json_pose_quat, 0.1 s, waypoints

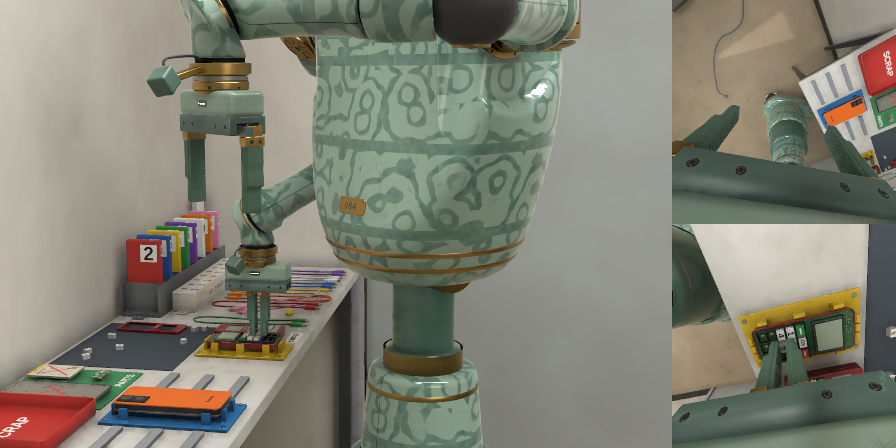R 94 -330 43, 0 0 -100, 67 -74 0, 8. L 441 135 360, 0 0 -100, 0 -100 0, 110. Base. Camera 1001 1070 503, -60 -78 -16, -79 61 0
{"right": {"position": [0.094, -0.330, 0.043], "rotation": [0.002, 0.934, 0.359, 0.000], "gripper": 0.008}, "left": {"position": [0.441, 0.135, 0.360], "rotation": [0.000, 1.000, 0.000, 0.000], "gripper": 0.110}, "base": [0.000, 0.000, 0.000]}

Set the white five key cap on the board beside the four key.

{"right": {"position": [0.094, -0.330, 0.041], "rotation": [-0.002, 0.934, 0.358, 0.003], "gripper": 0.013}, "left": {"position": [0.442, 0.135, 0.360]}, "base": [-0.001, 0.000, 0.000]}
